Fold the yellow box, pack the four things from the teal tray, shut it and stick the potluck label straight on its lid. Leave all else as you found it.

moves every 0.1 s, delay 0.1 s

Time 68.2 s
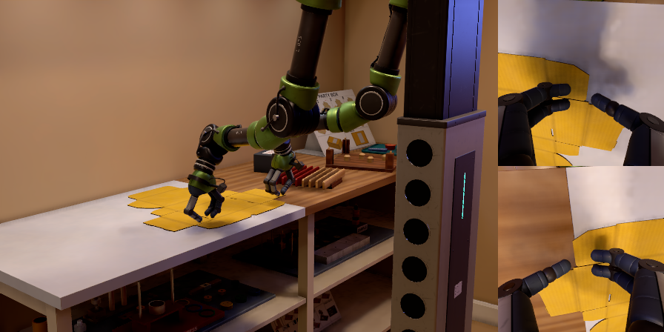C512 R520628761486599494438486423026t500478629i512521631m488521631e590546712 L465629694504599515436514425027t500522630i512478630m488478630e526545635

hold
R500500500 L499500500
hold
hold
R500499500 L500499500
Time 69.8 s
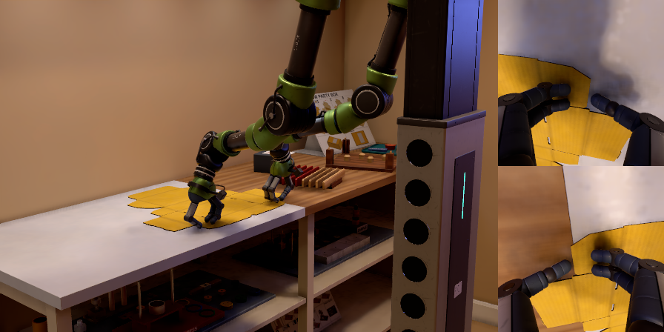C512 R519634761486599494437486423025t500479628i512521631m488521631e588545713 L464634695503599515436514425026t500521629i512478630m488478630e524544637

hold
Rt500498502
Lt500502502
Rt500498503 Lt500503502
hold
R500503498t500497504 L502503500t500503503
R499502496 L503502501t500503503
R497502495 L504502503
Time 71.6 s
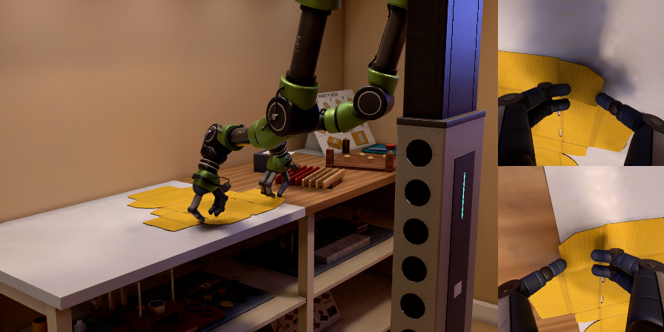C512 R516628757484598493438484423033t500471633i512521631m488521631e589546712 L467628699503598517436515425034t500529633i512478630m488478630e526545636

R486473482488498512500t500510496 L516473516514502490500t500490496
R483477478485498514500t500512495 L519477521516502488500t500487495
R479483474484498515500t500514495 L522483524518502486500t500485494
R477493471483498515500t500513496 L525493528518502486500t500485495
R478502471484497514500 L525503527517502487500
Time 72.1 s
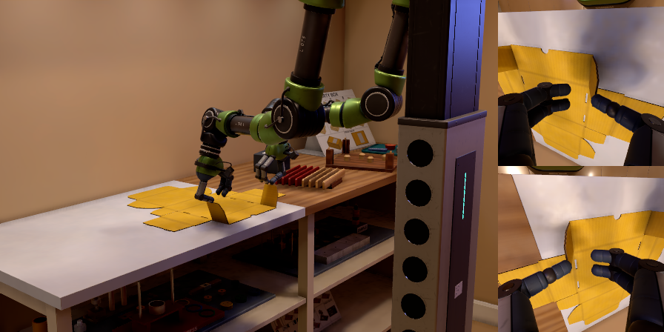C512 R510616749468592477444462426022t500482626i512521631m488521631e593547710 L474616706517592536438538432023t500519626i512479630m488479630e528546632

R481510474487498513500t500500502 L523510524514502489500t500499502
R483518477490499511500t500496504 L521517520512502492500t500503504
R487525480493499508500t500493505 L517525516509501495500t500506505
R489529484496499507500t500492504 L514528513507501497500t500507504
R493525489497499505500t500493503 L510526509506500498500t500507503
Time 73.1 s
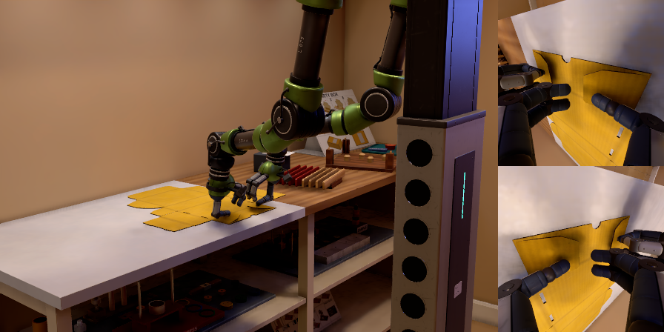C512 R500628737450579464457442431028t500476630i512521631m488521631e593547710 L484628718527579555440559446028t500523630i512479630m488479630e529546632

R507489504519503509500 L496488492506497520500
R508491505519504510500 L496491492507496521500
R508492506519504511500t500500499 L495493492507496521500t500500499
R507494507519504512500t500501499 L495494492508496521500t500499499
R507495507519504512500 L495495491508496520500
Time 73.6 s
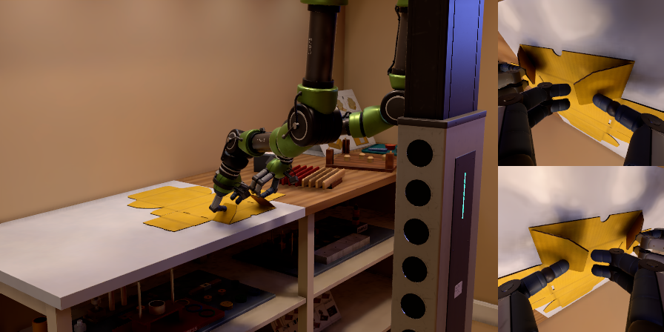C512 R503624740440579485460454420028t500476630i512521631m488521631e606549703 L482624716504579562429545447029t500524630i512479630m488479630e538548621

R508496507518504512500t500501500 L495496491509496520500t500499500
R508497507518504512500t500501500 L494497491509495520500t500499500
R509499507518505512500t500501500 L494498491510495520500t500499500
R508500508518505513500t500501500 L493500490510495519500
R508500508517505512500t500503500i500497500m500497500 L494500491510496518500t500497500i500503500m500503500
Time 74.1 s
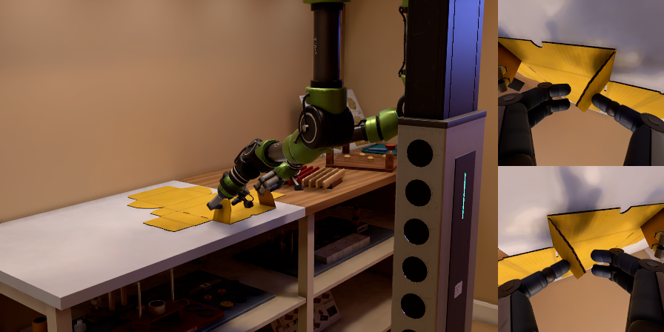C512 R506623744426566511461472412027t500477629i512521631m488521631e616548700 L478623712475566571421528446027t500523630i512479630m488479630e543549612

R505499507513504510500t500503499i500498499m500498499 L494500493507496514500t500496498i500502499m500502499
R503499505508503506500t500503500i500497500m500497500 L495499496504497509500t500497500i500503500m500503500
R501500505505503503500t500503499i500498499m500498499 L495500498502497505500t500497499
R500500505503502502500t500507497i500494498m500494498 L495500499501497504500t500493496i500506498m500506498
R500501505503502501500t500504500i500495500m500495500 L495500499501497504500t500496501i500504501m500504501
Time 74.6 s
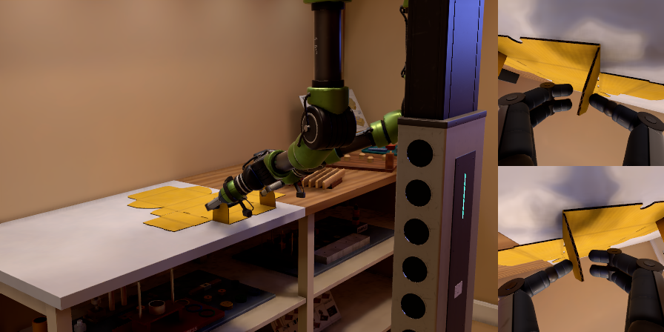C512 R507622748420555525459481411020t500481629i512518630m488518630e618548699 L475622710462556574419519444020t500519629i512482630m488482630e544548609

R500500505503502501500t500503501 L495500499501498504500t500497502i500504501m500504501
R501500505504503501500t500502502i500497501m500497501 L495500499501498503500t500498502i500503501m500503501
R501500505503503501500t500504501i500496501m500496501 L495500499501498503500t500496501i500505500m500505500
R500500505503503501500t500504500i500495500m500495500 L495501498500497503500t500495500i500505500m500505500
R500500505503502501500t500505500i500495500m500495500 L495500499500497503500t500495500i500505500m500505500
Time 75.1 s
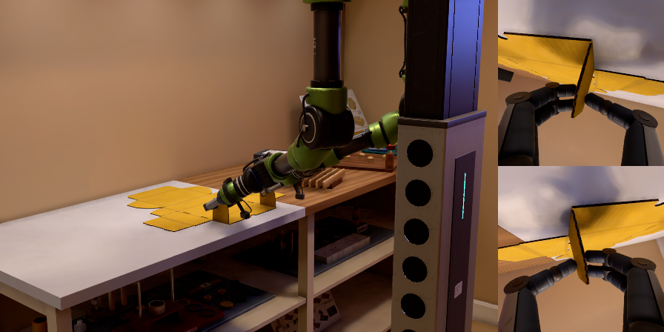C512 R507623750421553530456484411008t500487629i512512631m488512631e617548700 L473623710457553573420516441008t500513629i512488631m488488631e543548611

R500500504t500505500i500495500m500495500 L497500499500498503500t500495500i500505500m500505500
R501500502501501501500t500505500i500495500m500495500 Lt500495500i500505500m500505500
Rt500502499i500498499m500498499 Lt500498499i500501499m500501499
Rt500508493i500493495m500493495 Lt500492494i500506496m500506496
Rt500515488i500489492m500489492 Lt500486488i500511492m500511492
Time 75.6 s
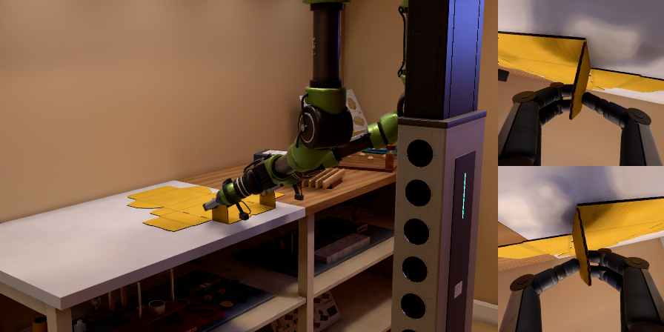C512 R507623752420551532455486412000t500491630i512508631m488508631e616548700 L472623709453551572421513440000t500509630i512492631m488491631e543549612

Rt500516486i500487491m500488491 Lt500484486i500513491m500513491
Rt500515488m500487492 Lt500485488
Rt500514490i500487493 Li500513493m500513493
Lt500486490
hold
R501499499
L501499499
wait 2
R501500499
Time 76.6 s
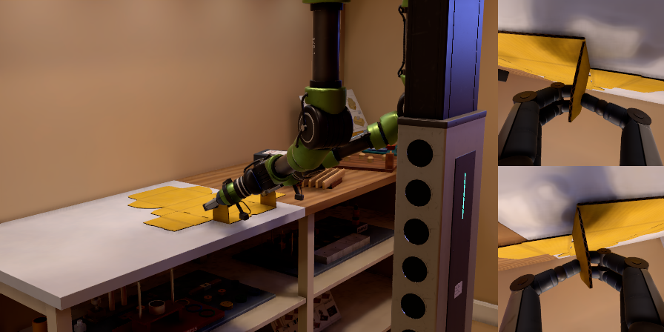C512 R507623751421551532455486412000t500493627i512507629m488507629e616548700 L472623709453551572421513440000t500507627i512493630m488493630e543549612

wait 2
R499499500498500497500 L499499501498500496500
R498498502495500493500 L497499502495500493500
R495497504491500489500 L495497504491500489500
R494498506488500486500 L494498505488500486500
R493498506486500484500 L493497506486500484500
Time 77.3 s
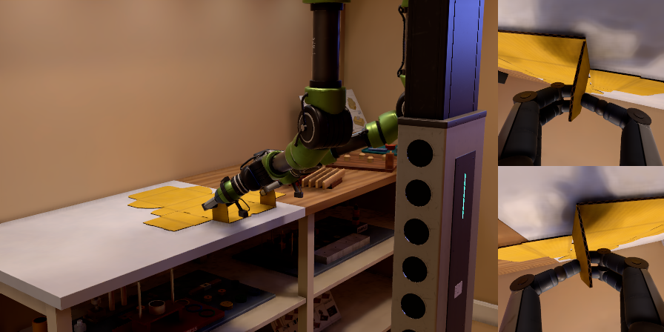C512 R506623752424558530454485413000t500493627i512507630m488506629e615548700 L471623710457557570422516439000t500507627i512493630m488493630e542549613

R492498506485500483500 L493498506485500483500
R492498506485500482500 L493498507485500482500t500486490i500513491m500513492
R492499506485500482500t500514491i500487491 L493499507485500482500
R492500506485499482500 L493500507485500482500
R492501506485499482500 L492501507485501482500
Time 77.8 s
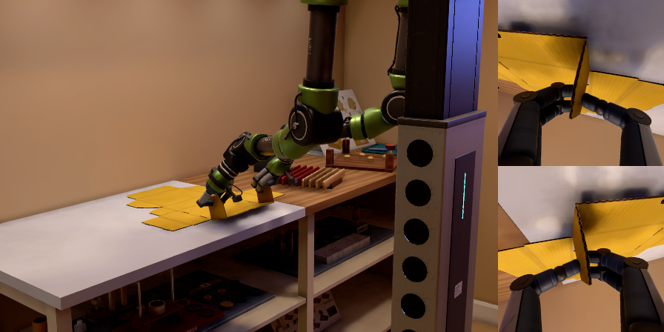C512 R503623755441579516449479417000t500493627i512506630m488506629e605548703 L468623712473579555427521435000t500507627i512493630m488493629e537548622

R492502507485500482500 L492502507485501482500
R491504507485500482500 L491504508485500482500
R489507509485500482500 L490507509485500482500
R488510510486500483500 L488510510485500483500
R488514511488500486500 L487514510487500486500
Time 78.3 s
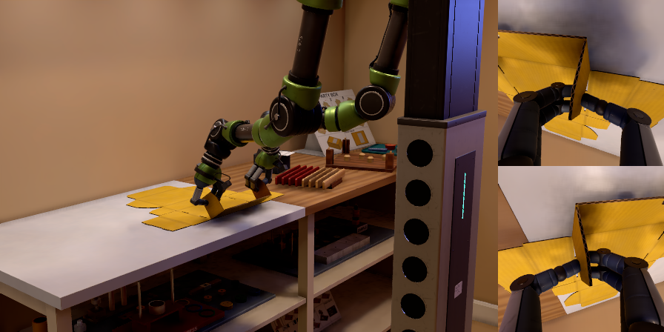C512 R500624757463593497444475421000t500493627i512506629m488506629e587545712 L464624715496593537433525431000t500507627i512493630m488493629e526544638

R488518510491500489500 L488518510490500489500
R490522509494500493500 L490521509494500493500t500487492
R492524507496500495500t500513493 L492523507497500496500
R496523505 L495522504
R499519501500500500500t500511494m500486490 L498519500t500488494m500515490
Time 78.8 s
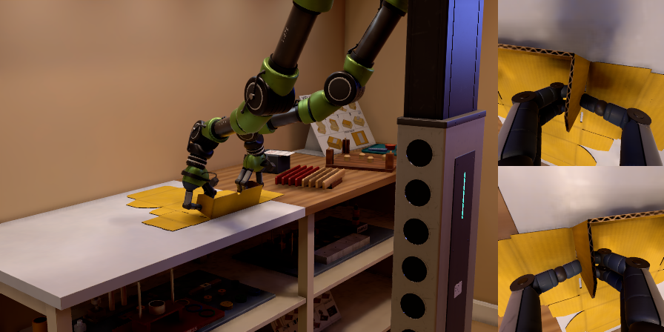C512 R494630762478596484440474424000t500494626i512507628m488507631e567535722 L459630720511596525436526427000t500506626i512492628m488492631e511534656

R506512495503501503500 L505512495502499503500
R514505489505501506500t500510495m500485488 L513505488505499506500t500489495m500516488
R523503481508500509500 L522503481507500509500t500487491i500513494m500514490
R529500476510500511500 L529500475509500511500
R533498473511500513500 L533498472511500513500
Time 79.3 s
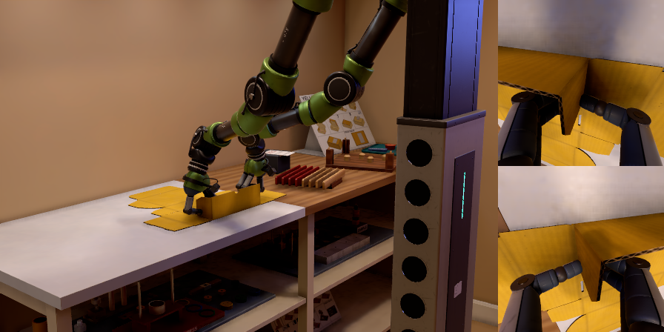C512 R496633760474596487441474424000t500494625i512508628m488508631e571538720 L461633718508596527436526428000t500505625i512492628m488492632e514536653

R534495472511500513500 L533495471511500513500
R534495472509500512500t500510496m500484487 L533495471510500511500
R533496473508500510500 L532495472509500510500
R532496474508500509500 L531496473508499509500
R532496474508500509500 L531496473508499509500
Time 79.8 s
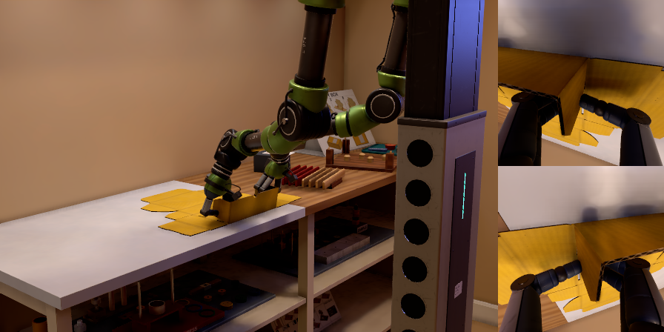C512 R509630750459591500445475420000t500494626i512507629m488507631e598548706 L474630708493592540431524431000t500505625i512492629m488492632e533547628

R532496473507500508500 L532495473507500508500
R532496473506500508500m500484486 L532495473506500507500
R532495473505500507500 L532495473505500506500
R532496474504500506500 L531495473505500505500
R528496477503500505500 L527496477504500504500
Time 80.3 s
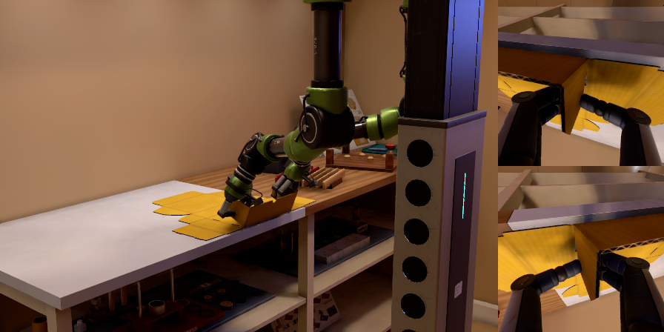C512 R522627739450586508447477418000t500494626i512507629m488507631e619548699 L487628697483587547429523433000t500505625i512492629m488492631e544548609

R522497482 L522496481504500503500t500487492i500514492
R514498489502500502500 L513497489
L506498494
hold
hold
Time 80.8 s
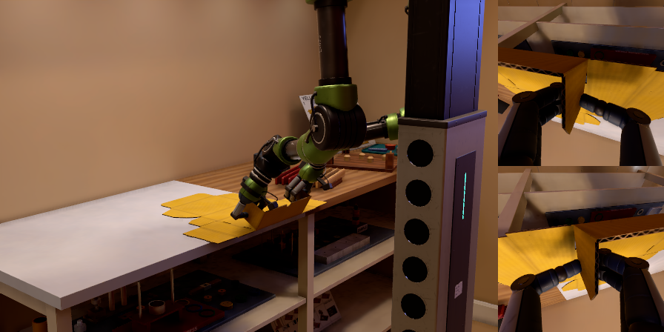C512 R530626732447584511448478417000t500494627i512507630m488507631e630546698 L495626690480584551428523434000t500505626i512492630m488492631e548547598

hold
Rt500510496i500486490m500484485 L501500500t500487491i500514490m500513491
Rt500507497i500489493m500487490 Lt500490494i500511493m500510494
Rt500503499i500496498m500495497 Lt500496498i500504498m500504498
Rt500499500i500501500m500501500 Lt500501500i500499500m500499500
R500500499t500498500i500502500m500502500 Lt500502500i500499500m500499500
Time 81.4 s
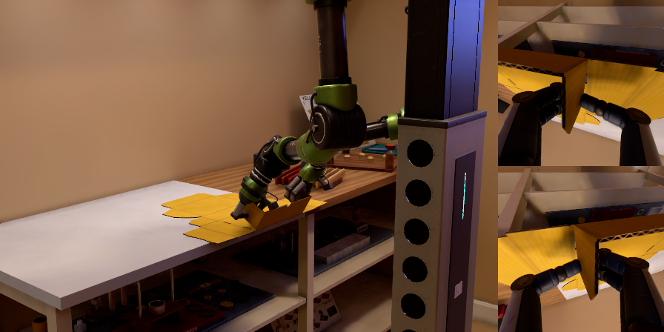C512 R530626732447584511448478417000t500493627i512507630m488507631e631546698 L495626690480584551428523434000t500505626i512492630m488491631e548547597

Rt500500499i500500499m500500499 Lt500500499
Rt500499500i500500499m500500499 Lt500501499i500499499m500500499
Rt500498500i500502499m500501499 Lt500502500i500498499m500498499
Rt500497500m500502499 Lt500503500
Rt500495501i500504500m500505500 Lt500504501i500497500m500496500
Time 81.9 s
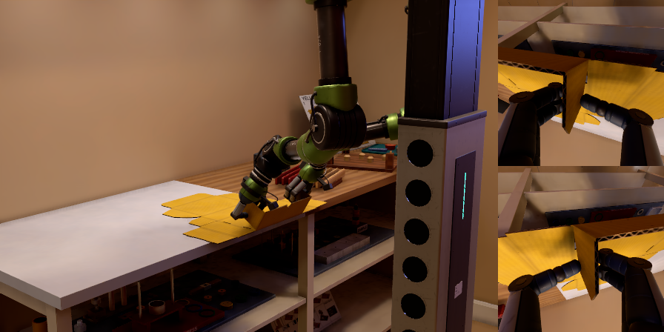C512 R530626732447584511448478417001t500491627i512510630m488510631e631546698 L495626690480584551428523434001t500508626i512490630m488489631e548547597

Rt500495502m500504500 Lm500497500
R500499500t500495502i500504501m500504500 L500499500499500500500t500505502i500496500m500496499
R497496502498501498500 L497496502498500498500t500505502i500497500m500498499
R494493505496501495500t500495501i500504500m500504500 L493493506495500496500t500507503i500496501m500496500
R489488510494501492500 L488488510492500493500t500505502
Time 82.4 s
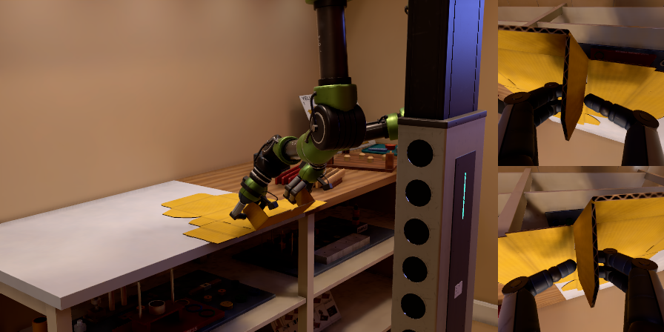C512 R530626732447584511448478417012t500485628i512514630m488515630e630546698 L495626690480584550428523434011t500514627i512485630m488485630e548547598

R484486510492500489500t500495501i500504500m500504500 L484485510491500490500t500505501i500496500m500496500
R473487500491501487500i500503500 L480484500494501486500i500497500
R464492484490501485500t500497500i500504500m500503500 L476486486499503483500t500503500i500497500m500497500
R457497469491501485500t500498500 L475489473504505480500
R455500461492500486500m500502500 L475491465507506480500t500502500i500498500
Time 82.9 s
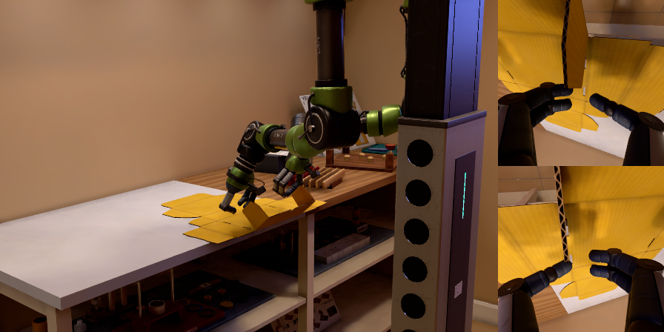C512 R521622733461592502443477421023t500479629i512519630m488519631e616548700 L488621692495590543432528433022t500520629i512481631m488481631e546548607

R459506460493500489500t500499500 L478497456510506481500m500499500
R465511463495500492500 L482503448512505483500
R472518468497500495500 L488512442513505485500
R478520474 L493517440513504487500
R486521482 L496524445512504490500
